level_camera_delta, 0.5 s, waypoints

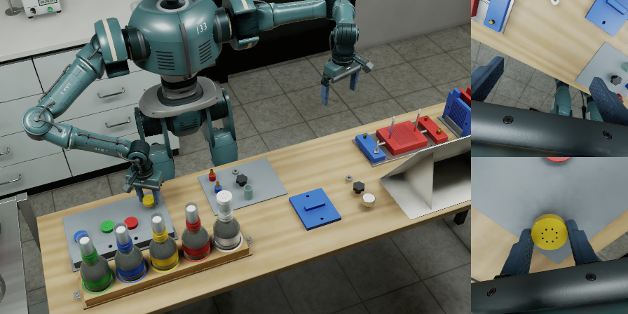R -329 1332 1208, 0 100 0, -97 0 25, 43. L 286 1050 1375, 0 100 -1, -81 -1 -59, 110. Base. Camera 2169, -2 69 72, 100 3 0

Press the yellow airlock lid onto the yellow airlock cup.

R532352391500500500491 L500500500 B500500500
